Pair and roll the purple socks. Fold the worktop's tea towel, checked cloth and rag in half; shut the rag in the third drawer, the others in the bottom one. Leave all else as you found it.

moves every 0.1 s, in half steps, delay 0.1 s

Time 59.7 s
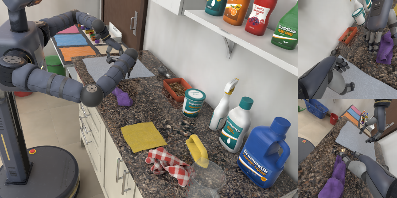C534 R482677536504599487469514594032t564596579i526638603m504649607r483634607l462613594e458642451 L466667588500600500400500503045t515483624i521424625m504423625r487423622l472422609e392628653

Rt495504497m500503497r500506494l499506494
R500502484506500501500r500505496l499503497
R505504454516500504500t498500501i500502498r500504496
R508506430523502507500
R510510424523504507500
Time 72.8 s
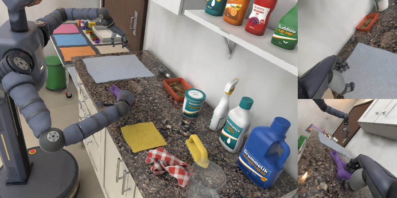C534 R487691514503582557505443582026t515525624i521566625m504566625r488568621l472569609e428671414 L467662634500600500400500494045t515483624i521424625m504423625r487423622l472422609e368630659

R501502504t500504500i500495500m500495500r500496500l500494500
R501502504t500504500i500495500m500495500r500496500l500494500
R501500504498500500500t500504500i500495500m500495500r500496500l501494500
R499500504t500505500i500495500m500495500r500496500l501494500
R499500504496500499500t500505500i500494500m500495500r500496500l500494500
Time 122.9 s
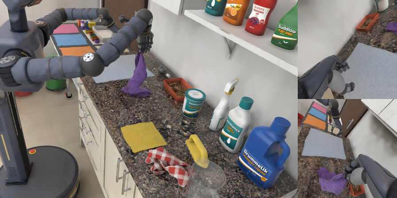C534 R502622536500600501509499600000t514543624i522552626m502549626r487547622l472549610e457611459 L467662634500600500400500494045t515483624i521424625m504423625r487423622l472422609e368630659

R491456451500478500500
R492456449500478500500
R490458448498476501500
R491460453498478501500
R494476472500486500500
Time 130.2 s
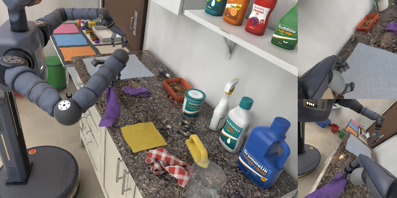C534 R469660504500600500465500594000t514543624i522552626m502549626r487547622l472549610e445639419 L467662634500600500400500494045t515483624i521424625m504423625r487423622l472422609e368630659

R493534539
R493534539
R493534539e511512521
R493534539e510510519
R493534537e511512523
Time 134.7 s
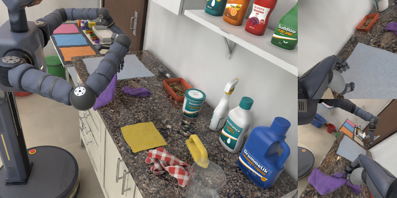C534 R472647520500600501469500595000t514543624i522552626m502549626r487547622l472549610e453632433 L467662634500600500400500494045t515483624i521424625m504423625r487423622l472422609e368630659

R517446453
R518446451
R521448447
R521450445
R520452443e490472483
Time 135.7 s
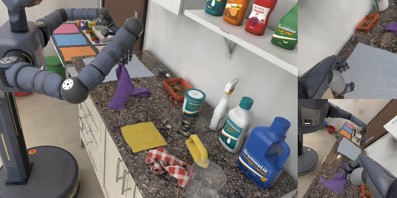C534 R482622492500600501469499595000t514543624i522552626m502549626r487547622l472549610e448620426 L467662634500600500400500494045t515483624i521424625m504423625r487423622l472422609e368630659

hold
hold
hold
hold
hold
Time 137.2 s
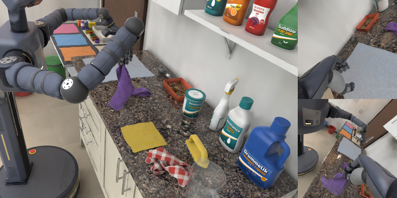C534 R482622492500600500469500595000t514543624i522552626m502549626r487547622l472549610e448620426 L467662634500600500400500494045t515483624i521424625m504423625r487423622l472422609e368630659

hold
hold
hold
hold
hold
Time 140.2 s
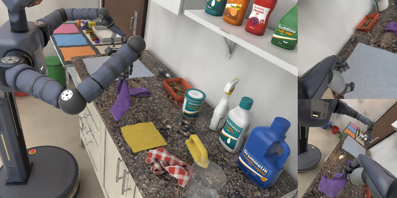C534 R483640491500600500462500593000t513543624i522552626m501549626r487547622l472549610e447630422 L467662634500600500400500494045t515483624i521424625m504423625r487423622l472422609e368630659

R490540533
R490542533
R492540535
R491542539
R491542539
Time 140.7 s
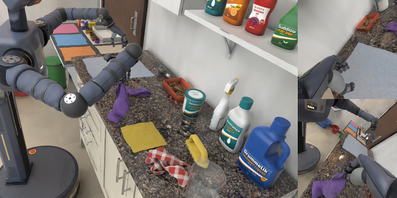C534 R481652501500600500462500593000t513543624i522552626m501549626r487547622l472549610e448635424 L467662634500600500400500494045t515483624i521424625m504423625r487423622l472422609e368629659

R488540540
R488540540
R488540542
R488540540
R488538540
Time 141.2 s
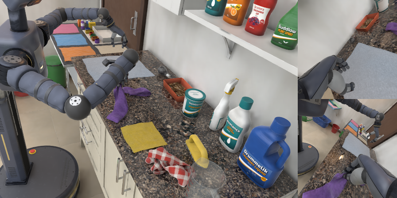C534 R478663512500600500462500593000t513543624i522552626m501549626r487547622l472549610e450641429 L467662634500600500400500494045t515483624i521424625m504423625r487423622l472422609e368629659

R490538541e508510518
R490540543
R488540542
R488542544
R488540544
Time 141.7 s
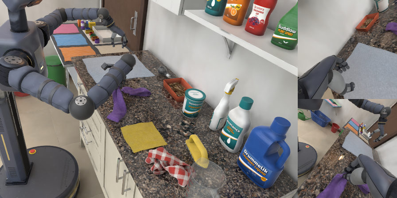C534 R476672522500600500462500593000t513543624i522552626m501549626r487547622l472549610e452644433 L467662634500600500400500494045t515483624i521424625m504423625r487423622l472422609e368630659

R490538543
R490536541
R489534538
R489530537
R490526535
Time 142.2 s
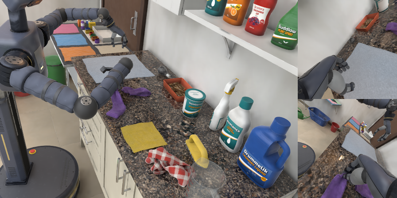C534 R473682533500600500462500593000t513543624i522552626m501549626r487547622l472549610e454649441 L467662634500600500400500494045t515483624i521424625m504423625r487423622l472422609e368630659

R490524533
R493522531
R493520529
R494520527
R492518527
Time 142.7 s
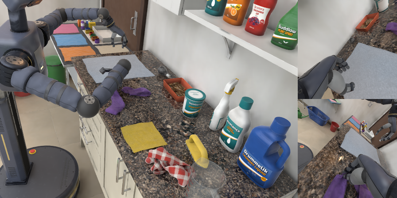C534 R470689542500600500462500593000t513543624i522552626m501549626r487547622l472549610e455653449 L467662634500600500400500494045t515483624i521424625m504423625r487423622l472422609e368630659

R492514525
R493512523e504498517
R497508514
hold
hold
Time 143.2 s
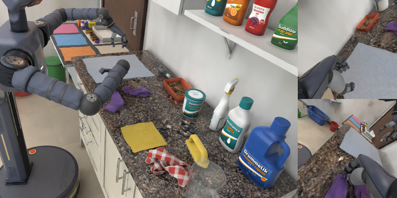C534 R469692547500600500462500593000t513543624i522552626m501549626r487547622l472549610e455654452 L467662634500600500400500494045t515483624i521424625m504423625r487423622l472422609e368630659

hold
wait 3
R504470482
R508442465
R511432455
R509436455
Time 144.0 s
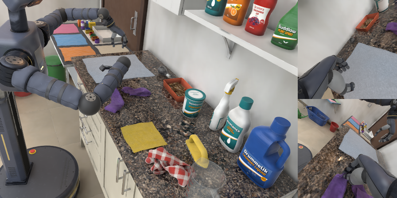C534 R470684542500600500462500593000t513543624i522552626m501549626r487547622l472549610e456651449 L467662634500600500400500494045t515483624i521424625m504423625r487423622l472422609e368630659

R513436454
R513436454
R513438454
R511442451
R514442450e495464470
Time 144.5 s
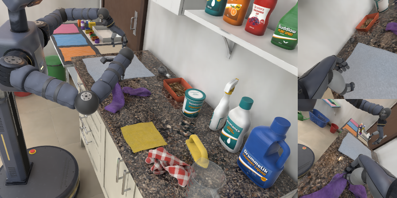C534 R474666529501600501462500593000t513543624i522552626m501549626r487547622l472549610e455642440 L467662634500600500400500494045t515483624i521424625m504423625r487423622l472422609e368630659

R514444450
R514446448
R514448448
R517450446
R515452444
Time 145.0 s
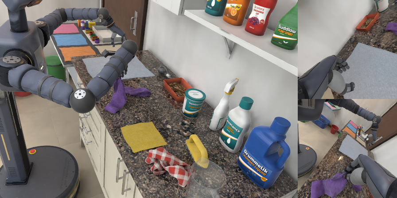C534 R477652516500600501462499593000t513543624i522552626m501549626r487547622l472549610e453636433 L467662634500600500400500494045t515483624i521424625m504423625r487423622l472422609e368630659

R516452442
R518452441
R518454441
R518456441
R519458439e492474484
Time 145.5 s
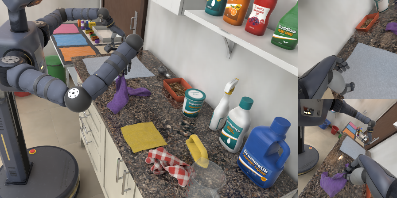C534 R482639499500600501462499593000t513543624i522552626m501549626r487547622l472549610e450630427 L467662634500600500400500494045t515483624i521424625m504423625r487423622l472422609e368630659

R519458437e490474483
R519460435e488474483
R519462435
R520462433
R519466437e489464487
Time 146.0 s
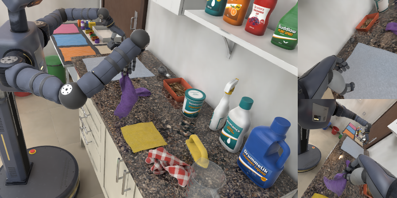C534 R488628481500600501462499593000t513543624i522552626m501549626r487547622l472549610e447623423 L467662634500600500400500494045t515483624i521424625m504423625r487423622l472422609e368630659

R512480460
hold
R500500500
hold
hold
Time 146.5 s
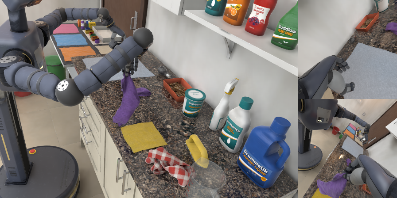C534 R489625476500600501462500593000t513543624i522552626m501549626r487547622l472549610e446620421 L467662634500600500400500494045t515483624i521424625m504423625r487423622l472422609e368630659

hold
hold
R500518500500496500500
R500534502500492500500
R499536506
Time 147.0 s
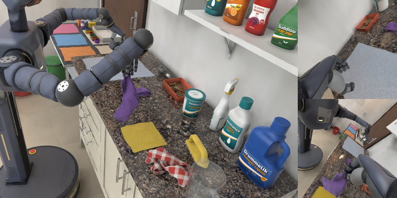C534 R489629476500600500460500591000t513543624i522552626m501549626r487547622l472549610e446622421 L467662634500600500400500494045t515483624i521424625m504423625r487423622l472422609e368630659

R497526512
R493518521
R492514527
R490514533
R490514535
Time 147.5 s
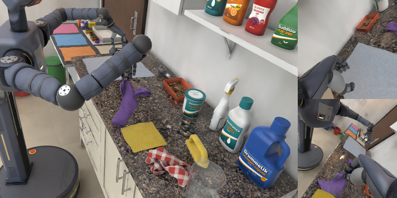C534 R488634481500600500459500591000t513543624i522552626m501549626r487547622l472549610e446624421 L467662634500600500400500494045t515483624i521424625m504423625r487423622l472422609e368630659

R490516533
R490516533e503504505
R488518534e503504505
R487518536e503506505
R489520538
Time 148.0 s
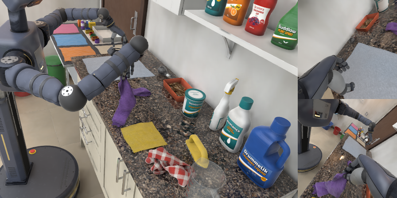C534 R485638490500600500459500591000t513543624i522552626m501549626r487547622l472549610e447626423 L467662634500600500400500494045t515483624i521424625m504423625r487423622l472422609e368630659

R489520538
R488522540
R488522540
R487526538
R487528538
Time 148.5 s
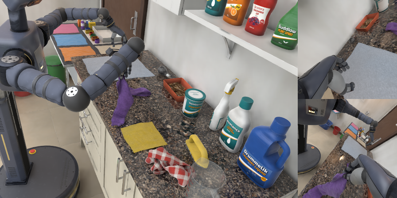C534 R482645502500600500459500591000t513543624i522552626m501549626r487547622l472549610e450630426 L467662634500600500400500494045t515483624i521424625m504423625r487423622l472422609e368630659

R489532538
R489536538
R489540538
R489542537e506512512
R489544537
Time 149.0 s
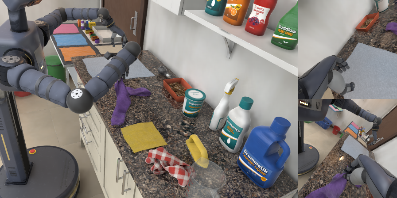C534 R479654511500600500459500591000t513543624i522552626m501549626r487547622l472549610e451634430 L467662634500600500400500494045t515483624i521424625m504423625r487423622l472422609e368630659

R487542538
R487542538
R489542537
R489542538
R489544538
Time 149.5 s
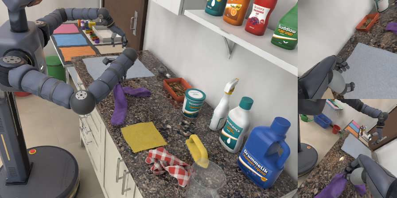C534 R476667523500600500459500591000t513543624i522552626m501549626r487547622l472549610e453639435 L467662634500600500400500494045t515483624i521424625m504423625r487423622l472422609e368630659

R488544540
R488544540
R486542540
R487540538
R489538537e505512524
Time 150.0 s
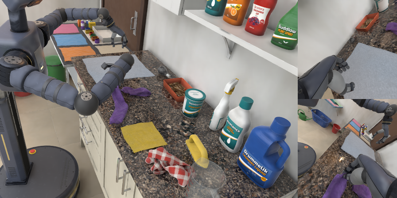C534 R472678533500600500459500591000t513543624i522552626m501549626r487547622l472549610e455645442 L467662634500600500400500494045t515483624i521424625m504423625r487423622l472422609e368630659

R490536535
R490530533
R491528531
R491524529
R492522527
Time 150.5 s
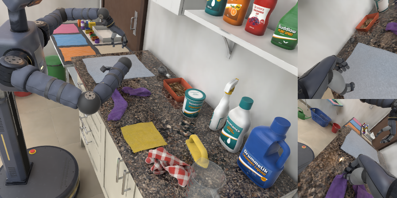C534 R470687542500600500459500591000t513543624i522552626m501549626r487547622l472549610e456649448 L467662634500600500400500494045t515483624i521424625m504423625r487423622l472422609e368630659

R492520527
R492518525
R492516525
R493512521
R495508513
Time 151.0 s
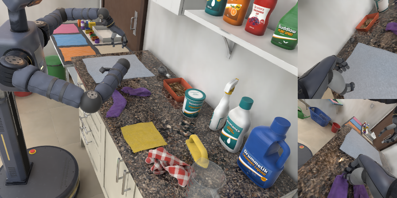C534 R468691548500600500459500591000t513543624i522552626m501549626r487547622l472549610e456651453 L467662634500600500400500494045t515483624i521424625m504423625r487423622l472422609e368630659

hold
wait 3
Rt506534482m504488493
Rt504522489i498488494m503495495r500506500l499505500
R500498500t502498498i499506500m502510499r499515501l498515501
Rt502481501i499518500m501518500r499523500l500521500
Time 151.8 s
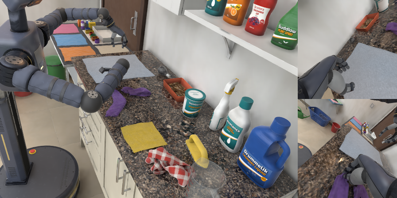C534 R468692549500600500459500591000t513544624i522552626m502551626r487549622l472551610e456651454 L467662634500600500400500494045t515483624i521424625m504423625r487423622l472422609e368630659

Rt502476501i499519499m501515499r500518500
Rt501478501i499516499m501514499r501510499
R500500500t500491500i500507499m501507499r501505499l501506499
Ri500501500m501504500
Rt500501500r500502500
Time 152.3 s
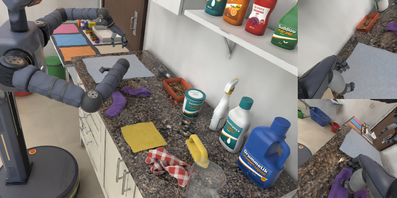C534 R468692550500600500459500591036t515521624i521572625m504570625r487570622l472571609e456651454 L467662634500600500400500494045t515483624i521424625m504423625r487423622l472422609e368630659

hold
hold
R500498500
R500496500
hold
R500494500
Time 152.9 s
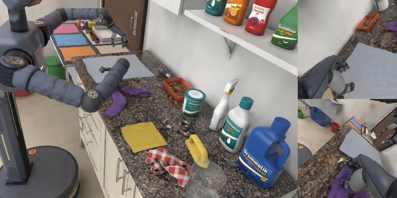C534 R468691550500600500459500591035t515522624i521571625m504571625r487572622l472574609e456651454 L467662634500600500400500494045t515483624i521424625m504423625r487423622l472422609e368630659

R500488500500502500500
R502480500500506500500
R502470499500514500500
R504464499500520500500e505472489
R504468499500522500500
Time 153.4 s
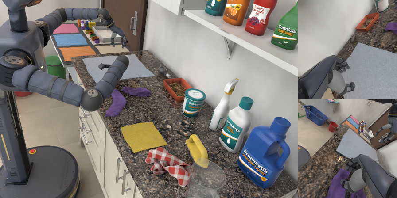C534 R468686550500600500466500594035t515522624i521571625m504571625r487572622l472574609e457649454 L467662634500600500400500494045t515483624i521424625m504423625r487423622l472422609e368630659

R507478497502522500500
R509484496504524501500
R512486494506528501500
R514488493508530500500
R514490491510532500500
